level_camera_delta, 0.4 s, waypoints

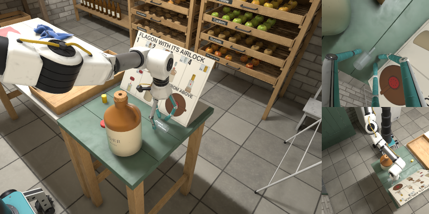R 25 691 718, 4 100 8, 51 -9 86, 48, tips 0 -56 200, 15 9 200, -16 9 200. Base. Camera 716, 2 66 75, 100 -3 0

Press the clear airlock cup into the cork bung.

R513500474500525500499t500500500i500500500m500501500 B500500500
